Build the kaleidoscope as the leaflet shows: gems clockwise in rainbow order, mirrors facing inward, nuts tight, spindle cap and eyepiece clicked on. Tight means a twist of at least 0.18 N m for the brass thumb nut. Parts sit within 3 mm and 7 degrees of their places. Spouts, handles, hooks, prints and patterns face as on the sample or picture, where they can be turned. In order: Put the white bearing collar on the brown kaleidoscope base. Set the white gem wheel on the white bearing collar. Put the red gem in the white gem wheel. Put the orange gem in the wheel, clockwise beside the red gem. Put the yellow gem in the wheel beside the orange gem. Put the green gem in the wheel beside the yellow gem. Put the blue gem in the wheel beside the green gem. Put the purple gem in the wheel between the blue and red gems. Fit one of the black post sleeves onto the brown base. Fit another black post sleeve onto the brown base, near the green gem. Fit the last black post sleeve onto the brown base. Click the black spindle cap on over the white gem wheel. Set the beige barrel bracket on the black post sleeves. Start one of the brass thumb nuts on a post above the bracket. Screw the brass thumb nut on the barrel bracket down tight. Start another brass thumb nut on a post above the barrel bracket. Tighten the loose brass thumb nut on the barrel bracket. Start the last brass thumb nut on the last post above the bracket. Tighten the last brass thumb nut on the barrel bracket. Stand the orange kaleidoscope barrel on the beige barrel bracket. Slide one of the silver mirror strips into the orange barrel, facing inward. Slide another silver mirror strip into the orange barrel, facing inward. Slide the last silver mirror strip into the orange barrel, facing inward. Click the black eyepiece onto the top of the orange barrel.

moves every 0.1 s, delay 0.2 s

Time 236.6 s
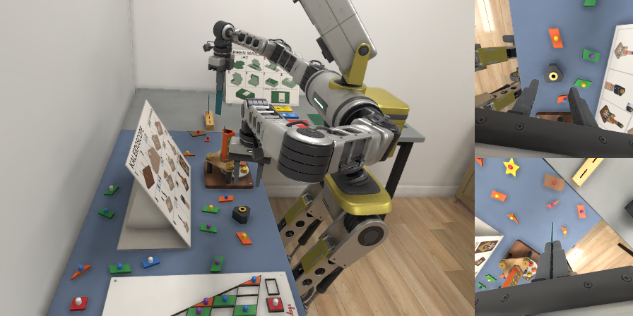C529 R491605571499600500545500589001e546575611 L516632450500600500401500511049e533568381

R514479440500471499500e465480475
R514480441499471500500e469473471
R513480441499471500500e472469468
R513481442499471499500e474467463
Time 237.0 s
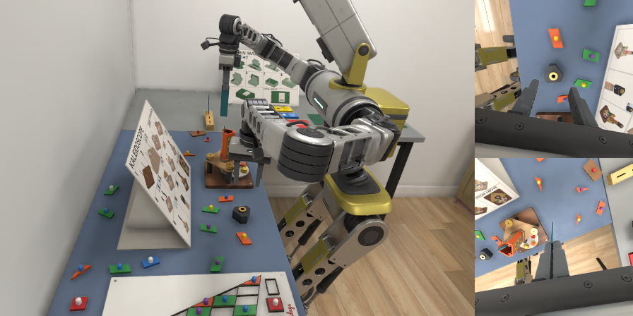C529 R497596546500600501503499600001e532568603 L516632450500600500401500511049e533568381

R513483443500472499500e475472460 L500500500
R513487448500474500500e477480459
R510494460499479500500e483489468
R506500473499486500500
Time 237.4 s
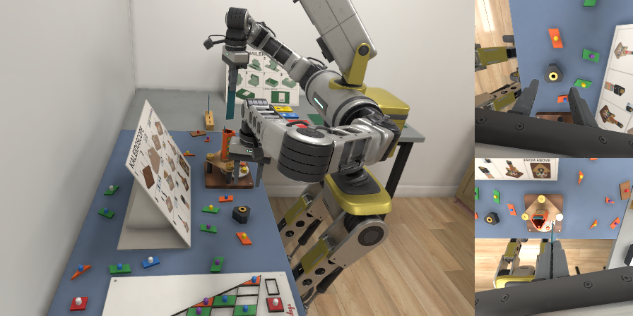C529 R502588521500600501460499592001e520555587 L516632450500600500401500511049e533568381

R503504486499493500500
R501505494
hold
hold
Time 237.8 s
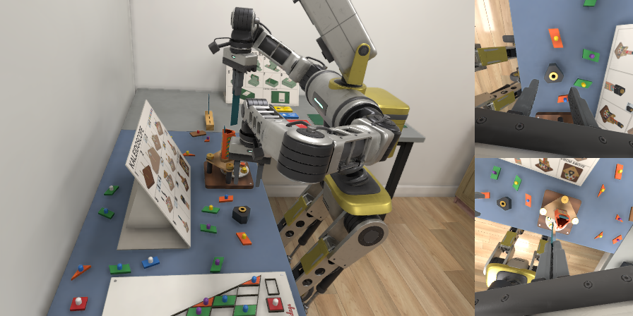C529 R505587508500600500441500580001e514552577 L516632450500600500401500511049e533568381

hold
R496507504
R494513508
R494517508
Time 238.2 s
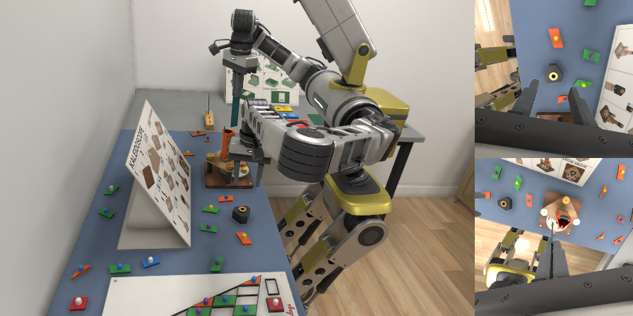C529 R505588507500600500440500580001e514552576 L516632450500600500401500511049e533568381

R496516506
R498512503
R499508501
hold
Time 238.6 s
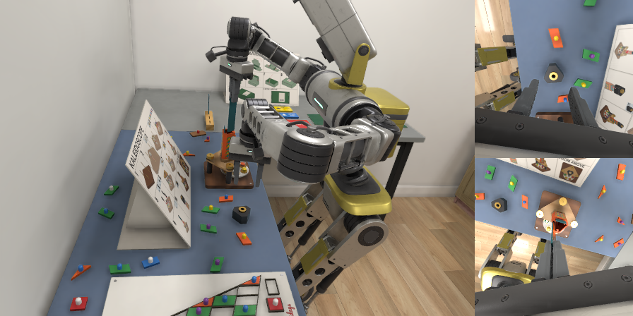C529 R503595510500600500441500580001e514556580 L516632450500600500401500511049e533568381

hold
hold
R500509500
R500520500
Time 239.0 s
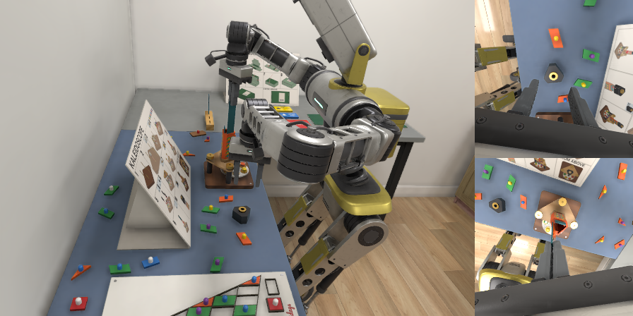C529 R503597510500600500441500580001e514557580 L516632450500600500401500511049e533568381

R500528500
R500530500e498512503
R500531500e498512502
R500531500e498512502
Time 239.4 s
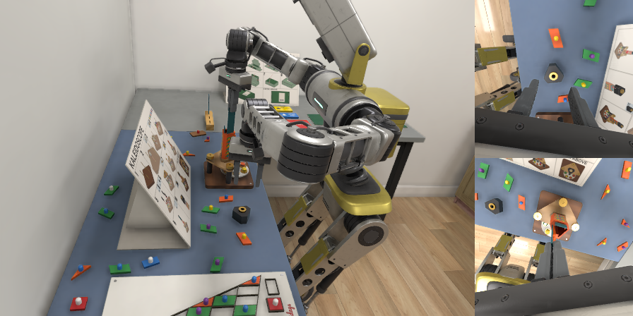C529 R503604510500600500441500580001e513561581 L516632450500600500401500511049e533568381

R500527500
R500522500
R500515500
R500509500
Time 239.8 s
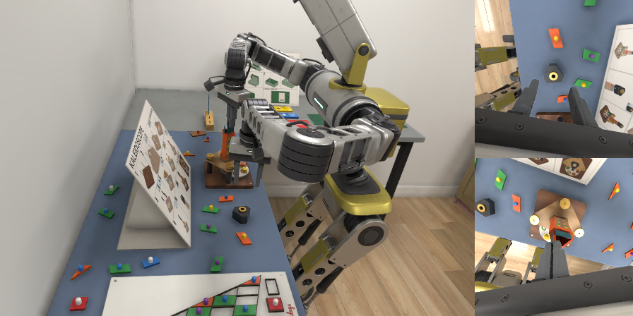C529 R503617510500600500441500580001e512566582 L516632450500600500401500511049e533568381

hold
hold
hold
R500500500500500500510
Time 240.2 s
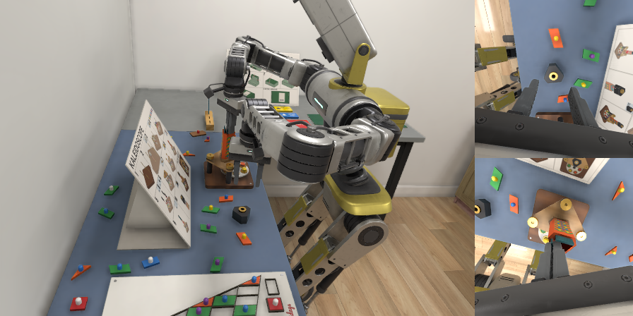C529 R503621510500600500441500580001e512568582 L516632450500600500401500511049e533568381

R500500500500500500507
hold
hold
R500495500
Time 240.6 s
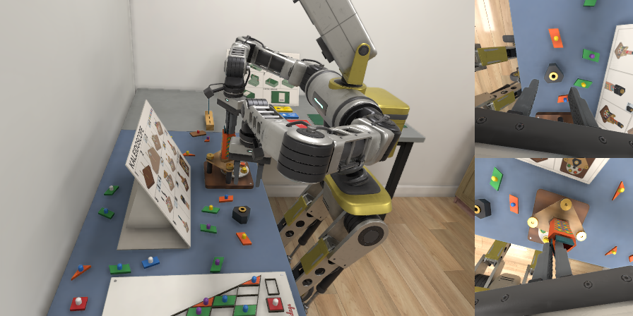C529 R503621510500600500441500580007e512568582 L516632450500600500401500511049e533568381

R500485500
R498480509500504500500
R495482525500512500500
R491489542500519500503
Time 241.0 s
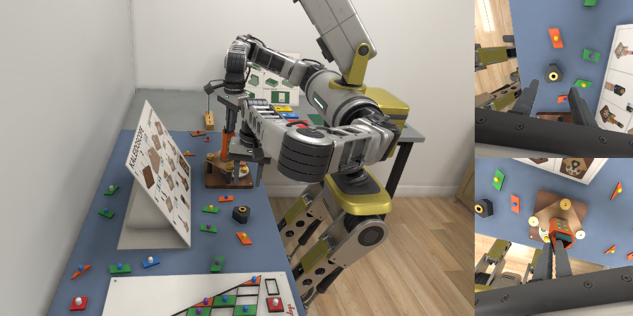C529 R503617511500600500441500581007e512567582 L516632450500600500401500511049e533568381

R489497554500525500500e535504541
R487502560500528500500
R487505561500528500500
R487507560501528500504
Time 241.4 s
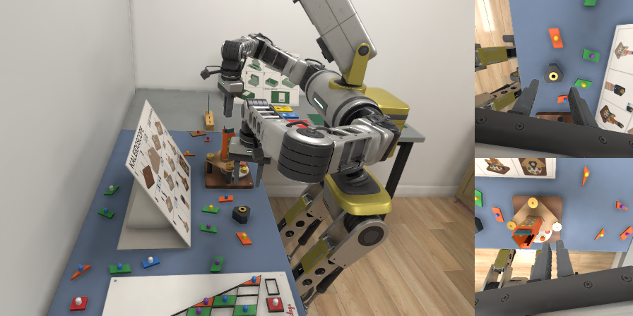C529 R499614530500600499469500595010e522567595 L516632450500600500401500511049e533568381

R487507560501528500500
R487507560500529500500
R488507561500529500500
R487507561501528500503
